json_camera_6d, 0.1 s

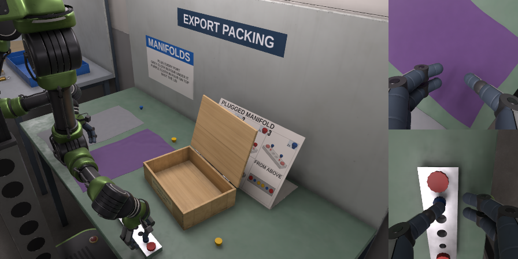R -176 353 977, 0 84 54, -72 37 -58, 24, tips 0 -20 146, 12 21 147, -12 20 146. L -462 60 1323, 36 81 46, -31 57 -76, 30, tips 0 24 146, 12 -22 146, -12 -23 147. Base. Camera 871, 1 -84 -54
{"right": {"position": [-0.176, 0.353, 0.977], "rotation": [0.692, 0.391, -0.607, -0.722, 0.372, -0.584], "gripper": 0.024, "thumb": [0.000, -0.020, 0.146], "index": [0.012, 0.021, 0.147], "middle": [-0.012, 0.020, 0.146]}, "left": {"position": [-0.462, 0.060, 1.323], "rotation": [0.880, -0.130, -0.457, -0.311, 0.569, -0.762], "gripper": 0.030, "thumb": [0.000, 0.024, 0.146], "index": [0.012, -0.022, 0.146], "middle": [-0.012, -0.023, 0.147]}, "base": [0.000, 0.000, 0.000]}

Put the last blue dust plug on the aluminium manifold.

{"right": {"position": [-0.175, 0.346, 0.972], "rotation": [0.692, 0.386, -0.610, -0.722, 0.371, -0.584], "gripper": 0.026, "thumb": [0.000, -0.021, 0.146], "index": [0.012, 0.021, 0.146], "middle": [-0.012, 0.021, 0.146]}, "left": {"position": [-0.461, 0.061, 1.323], "rotation": [0.880, -0.129, -0.456, -0.312, 0.567, -0.762], "gripper": 0.030, "thumb": [0.000, 0.024, 0.146], "index": [0.012, -0.023, 0.146], "middle": [-0.012, -0.023, 0.146]}, "base": [0.000, 0.000, 0.000]}
